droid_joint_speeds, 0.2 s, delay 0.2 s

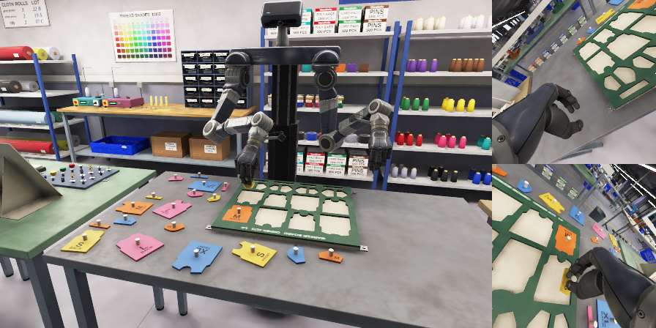R joints 13 40 -68 88 1 -93 68, 513 -42 77, 0 -5 -100, 96 -27 1, 3, tips 15 36 124, 24 52 125, 6 56 125, -10 42 59, -22 41 53. L joints 90 12 -37 115 36 -97 -38, 342 420 118, 0 0 -100, -100 0 0, 21, tips 15 -28 125, 23 -65 125, 6 -65 125, -10 -41 66, -21 -39 60. Torso joints 666. Base. Camera 1535 224 513, -91 -25 -33, -26 97 -1

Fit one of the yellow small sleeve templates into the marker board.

[-0.55, 0.00, -0.04, -0.02, -0.04, -0.40, 0.49, 1.00, 0.000, 0.000, 0.000, 0.000, 0.000, 0.000, 0.000, 0.000, 0.000, 0.000, 0.000, 0.000, 0.000, 0.000, 0.000, 0.00, 0.00, 0.00, 0.00, 0.00, 0.00, 0.01, 0.78, 0.000, 0.000, 0.000, 0.000, 0.000, 0.000, 0.000, 0.000, 0.000, 0.000, 0.000, 0.000, 0.000, 0.000, 0.000, -0.001, 0.000, 0.000, 0.00]
